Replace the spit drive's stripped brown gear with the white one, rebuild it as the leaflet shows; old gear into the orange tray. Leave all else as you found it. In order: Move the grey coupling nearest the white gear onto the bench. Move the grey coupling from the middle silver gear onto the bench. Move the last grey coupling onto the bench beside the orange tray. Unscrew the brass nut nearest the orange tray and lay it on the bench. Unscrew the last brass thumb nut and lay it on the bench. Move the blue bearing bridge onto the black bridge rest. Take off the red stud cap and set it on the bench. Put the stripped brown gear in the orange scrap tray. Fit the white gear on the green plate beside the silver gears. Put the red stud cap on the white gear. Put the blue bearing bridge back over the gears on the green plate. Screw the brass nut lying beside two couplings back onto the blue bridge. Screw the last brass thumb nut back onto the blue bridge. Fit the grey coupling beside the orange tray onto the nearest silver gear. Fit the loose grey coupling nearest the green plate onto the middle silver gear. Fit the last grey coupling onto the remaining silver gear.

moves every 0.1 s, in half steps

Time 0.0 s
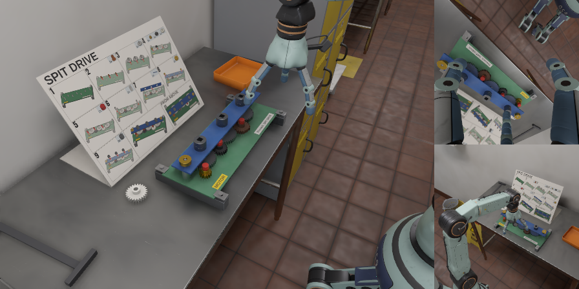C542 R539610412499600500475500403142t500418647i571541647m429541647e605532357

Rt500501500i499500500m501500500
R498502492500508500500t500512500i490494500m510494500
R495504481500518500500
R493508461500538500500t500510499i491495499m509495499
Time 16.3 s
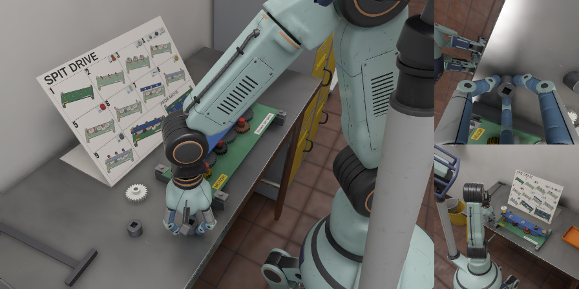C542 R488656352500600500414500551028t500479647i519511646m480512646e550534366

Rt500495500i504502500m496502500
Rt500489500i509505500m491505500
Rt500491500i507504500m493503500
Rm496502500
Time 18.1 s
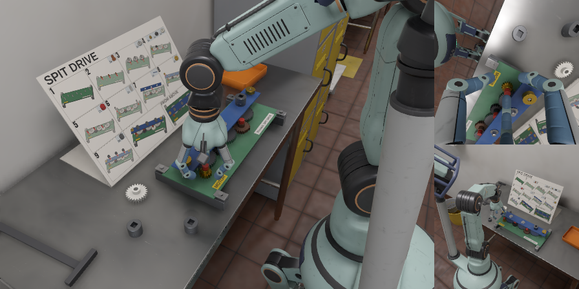C542 R496633377499600499414500550048t500468646i527516646m472516646e572530366

R533480597
R532482595
R531482598
R531484600
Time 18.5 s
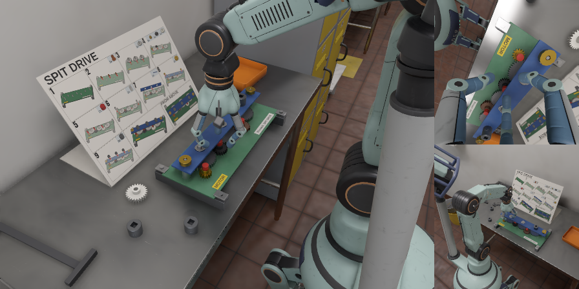C542 R503629398499600499414500550048t500468646i527516646m472516646e573529362

R531484600
R533484597
R533484597
R533484599
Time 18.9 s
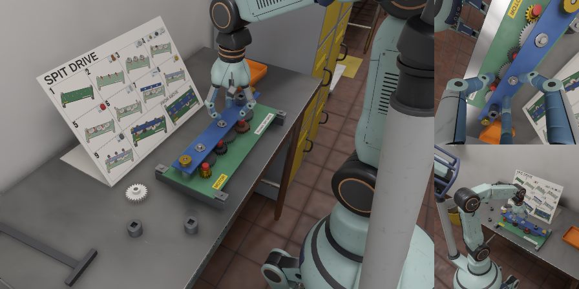C542 R510625419499600499414500550048t500468646i527516646m472516646e568530363

R531486600
R531490598
R529504588
R525518572
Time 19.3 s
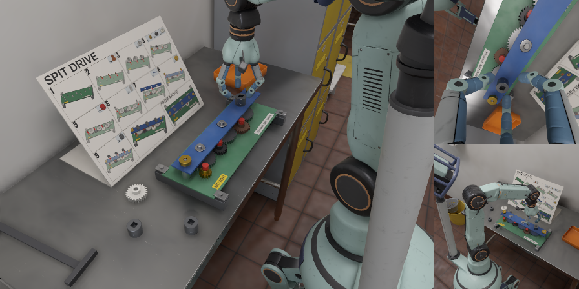C542 R517623440500600500414500550048t500468646i527516646m472516646e561532371

R515526546
R506526519
R501516506
R500506502500500500500
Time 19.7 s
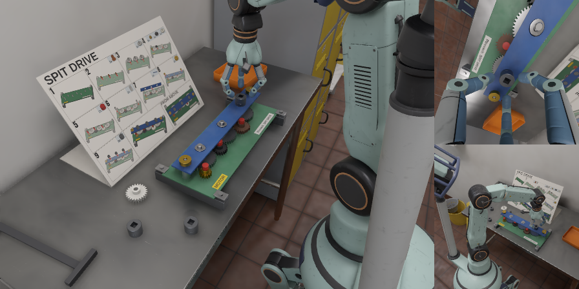C542 R519627446500600500414500550048t500468646i527516646m472516646e559533376

hold
R500500500
hold
hold
R500508500
